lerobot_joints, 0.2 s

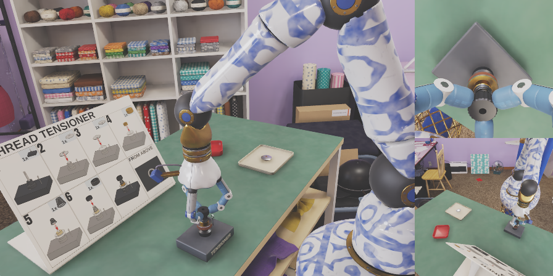R joints -20 16 -12 118 4 47 93, 441 64 79, 0 -1 -100, 6 -100 1, 21, tips 0 -19 132, 15 9 132, -17 10 131. Torso joints 505. Base. Camera 125 623 565, 42 -81 -42, -90 -43 -7
{"j1.pos": -20.0, "j2.pos": 16.5, "j3.pos": -11.6, "j4.pos": 117.6, "j5.pos": 3.8, "j6.pos": 46.6, "j7.pos": 93.0, "grip.pos": 15, "thumb_x.pos": 0.0, "thumb_y.pos": -19.2, "thumb_z.pos": 132.2, "index_x.pos": 15.1, "index_y.pos": 8.7, "index_z.pos": 131.9, "middle_x.pos": -16.6, "middle_y.pos": 10.0, "middle_z.pos": 130.9, "t1.pos": 504.5, "forward.pos": 0.0, "left.pos": 0.0, "turn_left.pos": 0.0}

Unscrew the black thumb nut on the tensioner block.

{"j1.pos": -15.8, "j2.pos": 16.2, "j3.pos": -6.7, "j4.pos": 117.7, "j5.pos": 2.3, "j6.pos": 46.5, "j7.pos": 68.0, "grip.pos": 5, "thumb_x.pos": 0.0, "thumb_y.pos": -6.2, "thumb_z.pos": 124.3, "index_x.pos": 0.2, "index_y.pos": -1.4, "index_z.pos": 120.0, "middle_x.pos": -3.5, "middle_y.pos": 0.0, "middle_z.pos": 120.9, "t1.pos": 504.4, "forward.pos": 0.0, "left.pos": 0.1, "turn_left.pos": 0.0}
